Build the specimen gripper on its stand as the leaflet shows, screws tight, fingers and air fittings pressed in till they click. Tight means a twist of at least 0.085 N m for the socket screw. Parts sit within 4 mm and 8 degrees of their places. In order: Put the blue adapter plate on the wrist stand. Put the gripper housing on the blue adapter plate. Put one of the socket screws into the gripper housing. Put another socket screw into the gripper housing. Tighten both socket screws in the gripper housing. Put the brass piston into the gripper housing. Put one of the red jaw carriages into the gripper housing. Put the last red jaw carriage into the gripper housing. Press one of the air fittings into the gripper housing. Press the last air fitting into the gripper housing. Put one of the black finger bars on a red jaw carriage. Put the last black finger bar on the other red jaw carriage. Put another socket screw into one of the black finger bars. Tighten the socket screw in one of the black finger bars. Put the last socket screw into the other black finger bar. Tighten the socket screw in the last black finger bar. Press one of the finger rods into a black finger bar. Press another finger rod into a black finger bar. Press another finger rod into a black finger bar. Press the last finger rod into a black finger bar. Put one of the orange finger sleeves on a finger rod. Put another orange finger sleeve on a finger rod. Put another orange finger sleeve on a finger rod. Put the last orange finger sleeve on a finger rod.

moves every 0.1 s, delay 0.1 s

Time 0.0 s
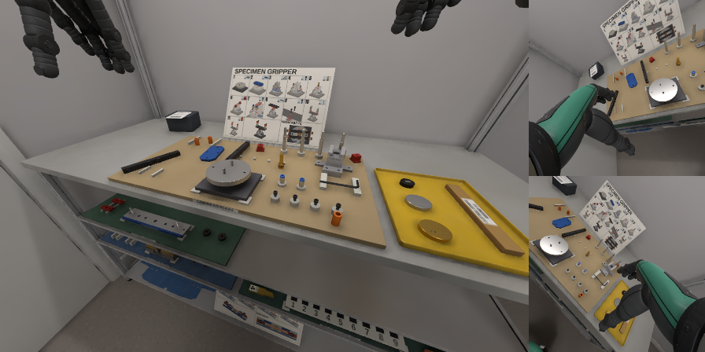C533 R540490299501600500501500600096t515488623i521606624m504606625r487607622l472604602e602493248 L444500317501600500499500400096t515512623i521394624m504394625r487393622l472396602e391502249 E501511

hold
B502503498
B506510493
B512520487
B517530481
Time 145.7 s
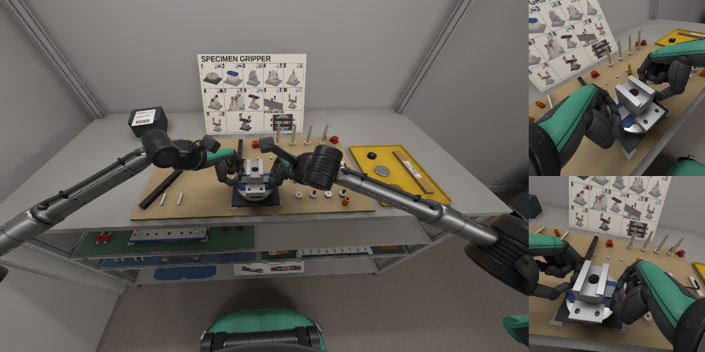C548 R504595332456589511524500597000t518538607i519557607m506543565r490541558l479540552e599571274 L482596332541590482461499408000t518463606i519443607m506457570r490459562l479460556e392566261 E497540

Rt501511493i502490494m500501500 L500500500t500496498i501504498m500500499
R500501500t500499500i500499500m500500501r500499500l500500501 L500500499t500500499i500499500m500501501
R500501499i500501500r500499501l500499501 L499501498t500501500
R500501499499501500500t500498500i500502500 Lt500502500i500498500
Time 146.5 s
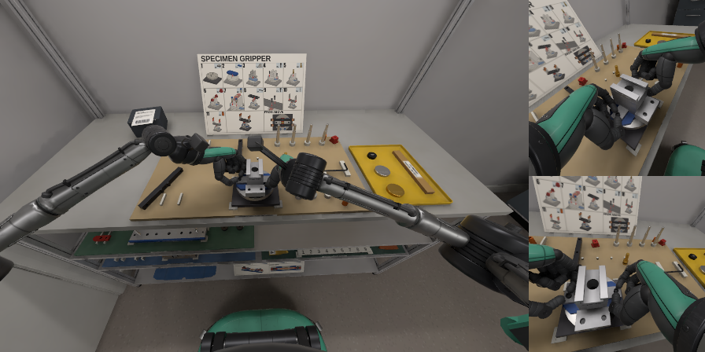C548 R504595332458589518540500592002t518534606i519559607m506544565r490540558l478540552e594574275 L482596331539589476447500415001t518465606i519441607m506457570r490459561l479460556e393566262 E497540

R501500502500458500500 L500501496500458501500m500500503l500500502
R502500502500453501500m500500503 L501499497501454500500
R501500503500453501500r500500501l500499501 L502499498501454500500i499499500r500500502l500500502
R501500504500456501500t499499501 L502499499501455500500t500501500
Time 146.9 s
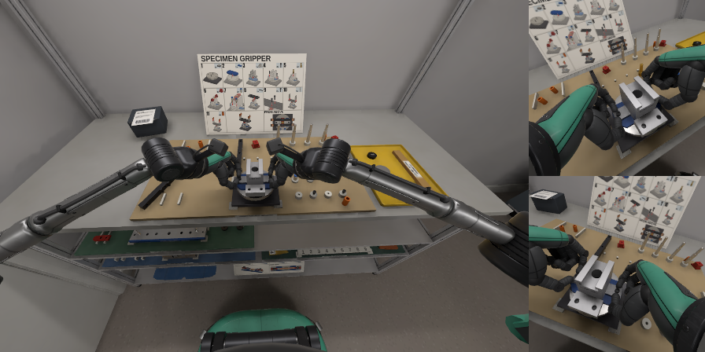C548 R504595331456589493486500599003t518533606i519560607m506543568r491540560l479540554e605565272 L482596331545589499499499400003t518466606i519440607m506457572r490459563l479461558e391568258 E497540

R500499504500464502500t499504501i499501501m500500506r500500506l500499505 L501499499501462500500t500496501i500504501m500499502r500501502l500500502e529520514
R499499503500480502500 L500499500500479500500
Rt499504500 L500499501t500496500i501505500
R499500500t500500499i501498499 Lt500502500i501506500
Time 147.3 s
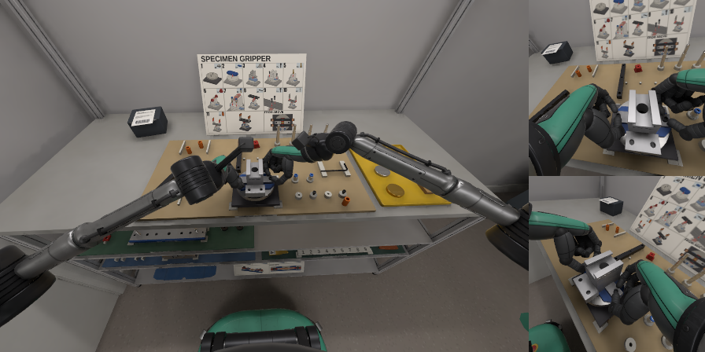C548 R504595332463589473440500580001t518536607i518561608m506543573r491540565l479539558e604561275 L482596331540589522548500412000t518464607i518442608m507456574r490460566l479461560e401576261 E497540

Rt500501498i501496498m500501499r499500499l500500499 L499500501500501501500
Rr499500498 Lt500499498i500503498
Rt500502498i500497499m500500498l500501498 L501501500500501500500t500497498i500502497m500500498r500499499l500500499
R500500500500501500500r500500498 Lt500494498i500504498r500499498l500500498
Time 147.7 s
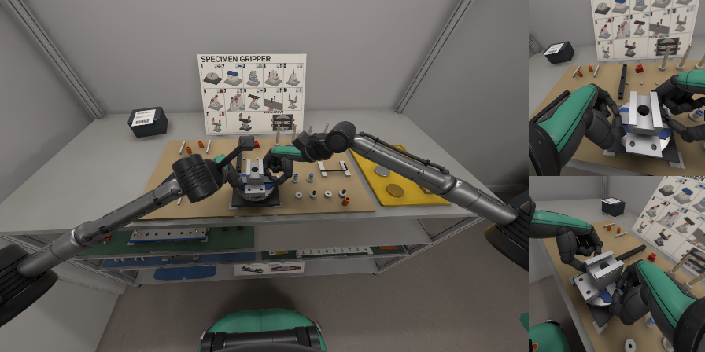C548 R504595332463589473440499580000t517536606i519558606m506544573r490540565l478539559e604562275 L482596332539589521548500412000t518465607i519446608m507456575r490460566l479461560e401576262 E497540

R500500500500507500500t500503499m500500499 L500500500500507500500i501504498m500500497
R501501499500523499500i500499500 L500501502500523500500i501505498l501500498
R501501498500537499500i500499500 L500502502499538500500i501506497m500500498r500500499
R500500497500544500500 L500502502499544500500t501494498r500500498
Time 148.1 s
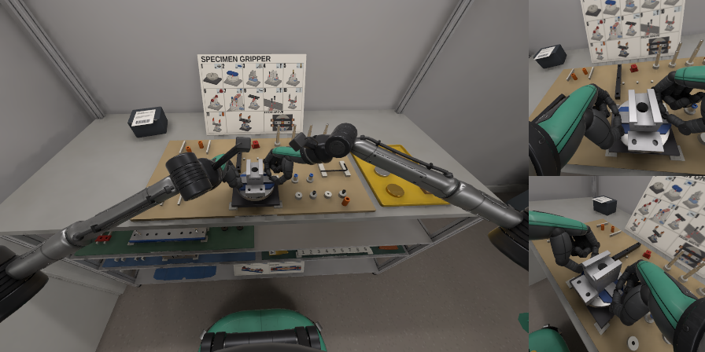C548 R504595332460589479453500588000t517536605i519557606m506543571r490540563l478540557e606562273 L482596332542589515533500406000t517464606i519445608m507456572r490459564l479461558e397574260 E497540

R500500498500546500500t501503499i500498499 L501502502500546500500t501494497i502508496m500500499l500500499
R500500498501547500500i500497499m500500499r500501499 L501501502500547499500t501493497m500500499
R500500498501542500500t501504499i500496499l501500499e468523514 L502500502500541499500t500492496i501509495l500500499
R499500499501525500500t501506498m500500499 L503499500501524499500i501510495m500500499
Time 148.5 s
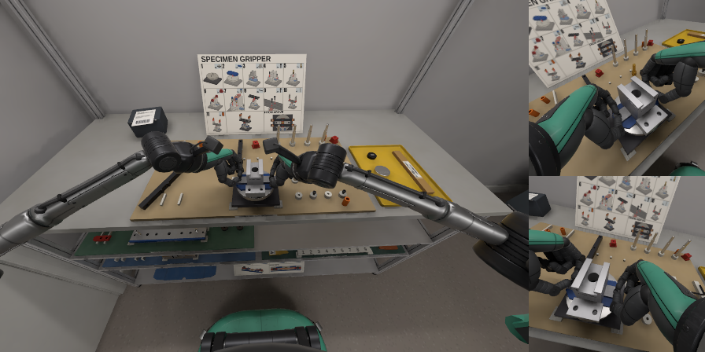C548 R505595332455589508517500598000t517536605i519556606m506544571r490540563l478540557e601569273 L482596332542589485468499405000t518464606i520445608m507456570r491459562l479460556e391565260 E497540

R499500500500509499500t501504499i500498499 Lt500495497i501506497
R499500500t501501500i500500499l500500501 L501500497500502499500t501499499i501502499
R499500499t501499500i500501500m500500501 L500501496t501501500i500499500m500500501
Rt501498500i500502500 Lt501502500i500498500
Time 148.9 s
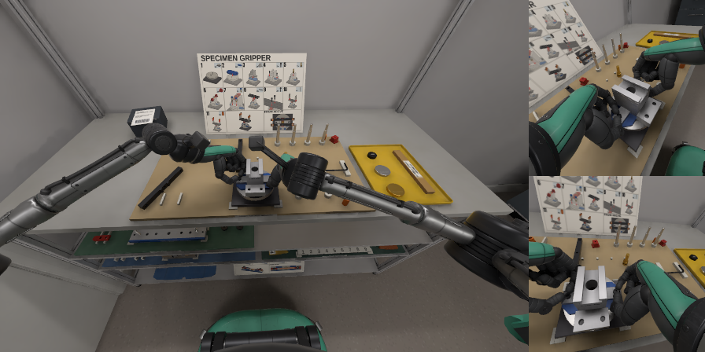C548 R505595332458589518539500592000t516537605i519556606m506543570r490541562l479540557e595572275 L482595332539589477448500415000t517463606i520445608m507456569r491459562l479460556e392564262 E497540

Ri500502500 Lt500503501i500498500
R499500499 Lt500504500i500498500
Ri500501500r500500501 Li500497500
Rt500499500m500500501 Lt500501500
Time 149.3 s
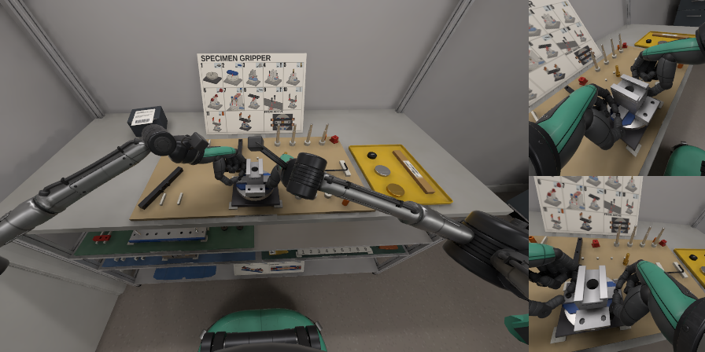C548 R505595332458589518539500592001t517535605i519558606m506543571r490541562l478540557e595572276 L482596331539589476448500415002t518466606i520442608m507456570r491459562l479460556e392564262 E497540

L500500500500500501500
Li500498500m500500501r500500501l500500501
Li499499500m500500502r500500502l500500502
R500500500500495500500 L500500499500495500500m500500503
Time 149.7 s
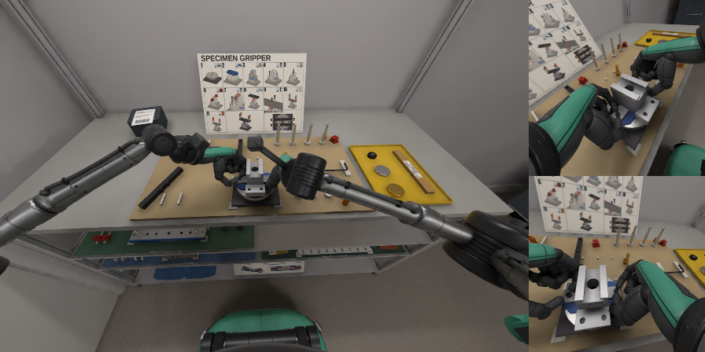C548 R504595332458589518539500592002t517534605i519559606m506543572r490541563l478540558e595572276 L482596331539589476448500415005t518467606i520439608m507456571r491459562l479460556e392564262 E497540

R500500501500478500500 L500500498500478500500i499501499r500500502l500500502e495505488
R501500502500462500500 L500500496500462501500r499500502e497512484
R501500502500455501500 L500500496500455500500e504517489
R501500502499454501500 L501500498501454500500i499500500r500500501
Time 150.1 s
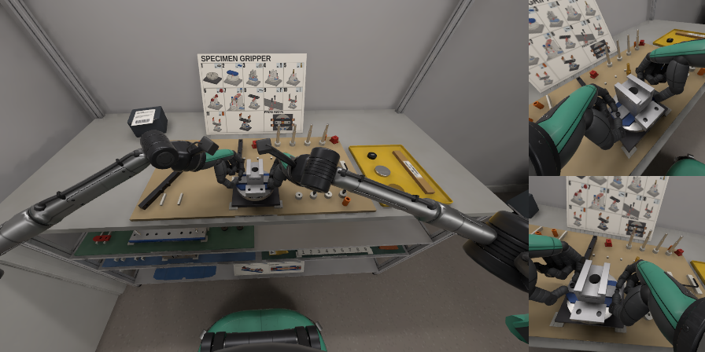C548 R504595332456589505510500600002t517534605i519559606m506543572r490541563l478540558e602568273 L482596331543590488475499403005t518467606i519439608m507456573r490459565l479461559e391567258 E497540

R501499503499455501500i499500500 L501499499501454500500
R500499503500458502500t500501502i499502502m500500502r500499503l500499502 L501499499501457500500t500498500i500502500m500500501l500500501
R499499503501473502500t500504501 L500499500501473500500t499495500i500505500
R499499502 L500499501500490500500i501505500
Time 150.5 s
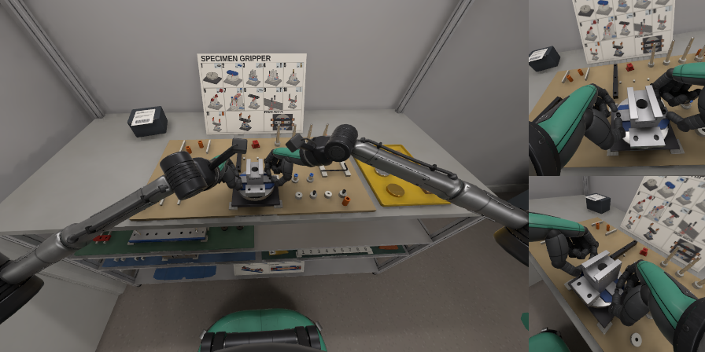C548 R504595331462589476447500585002t518534605i518560607m506543572r490541564l478540558e606560274 L482596331541589518540500408004t518467606i518439608m507456574r490459566l478461559e400577260 E497540

Rt500501500 Li501505500
R499500501t500502498i501496498r500500499l501500499 Lt500503500i500505500
Rm500500499r500501498 Lt500500498i500503498
Ri501496498m500500498l501501498 Lt501498498m500500499r500500499l501500499
